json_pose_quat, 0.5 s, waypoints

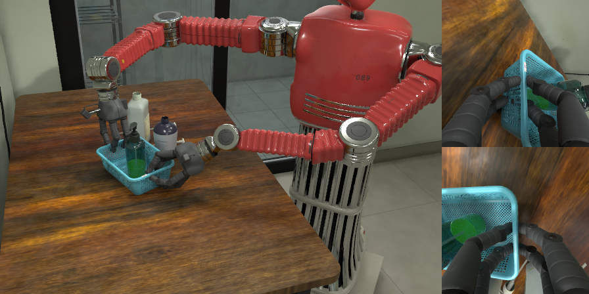R 472 -563 56, 7 16 -98, -37 -91 -18, 0, tips 19 -8 146, 18 5 147, -18 6 146, -18 -7 146. L 544 -378 45, 42 -73 -53, -27 -66 70, 3, tips 18 20 146, 18 1 143, -18 -18 145, -18 2 144. Camera 1435 248 784, -78 -37 -51, -45 89 3
{"right": {"position": [0.472, -0.563, 0.056], "rotation": [0.086, -0.978, 0.192, -0.019], "gripper": 0.000, "thumb": [0.019, -0.008, 0.146], "index": [0.018, 0.005, 0.147], "middle": [-0.018, 0.006, 0.146], "ring": [-0.018, -0.007, 0.146]}, "left": {"position": [0.544, -0.378, 0.045], "rotation": [0.409, 0.875, -0.035, 0.258], "gripper": 0.003, "thumb": [0.018, 0.020, 0.146], "index": [0.018, 0.001, 0.143], "middle": [-0.018, -0.018, 0.145], "ring": [-0.018, 0.002, 0.144]}}

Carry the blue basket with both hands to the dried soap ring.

{"right": {"position": [0.476, -0.563, 0.061], "rotation": [0.086, -0.978, 0.191, -0.020], "thumb": [0.019, 0.009, 0.138], "index": [0.018, -0.020, 0.132], "middle": [-0.018, -0.016, 0.133], "ring": [-0.018, 0.015, 0.133]}, "left": {"position": [0.548, -0.378, 0.052], "rotation": [0.414, 0.873, -0.033, 0.256], "gripper": 0.000, "thumb": [0.018, 0.003, 0.139], "index": [0.018, 0.018, 0.133], "middle": [-0.018, 0.004, 0.136], "ring": [-0.018, -0.015, 0.133]}}
